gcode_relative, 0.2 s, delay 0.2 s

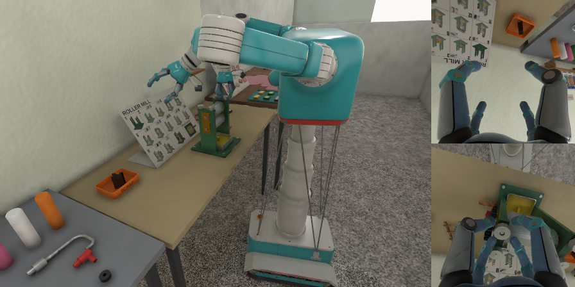R 374 -90 249, 1 -1 -100, 73 68 0, 39, tips 0 -26 123, 27 0 123, 0 26 123, -26 0 123. L 545 237 381, 77 10 -63, -53 66 -54, 96, tips 0 55 123, 55 0 123, 0 -55 123, -55 0 123. Base. Camera 152 1015 619, 22 -84 -49, -97 -22 -6

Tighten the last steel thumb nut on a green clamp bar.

T1 G91 G1 X0.0 Y-0.3 Z-0.1 A0.0 B0.1 C3.6 S27.0
T1 M100 (thumb) 0.0 0.8 1.3
T1 M100 (index) 0.8 0.0 1.4
T1 M100 (middle) 0.0 1.8 1.8
T1 M100 (ring) -0.8 0.0 1.4
T2 G91 G1 X0.0 Y0.0 Z0.0 A0.0 B0.0 C0.0 S96.5
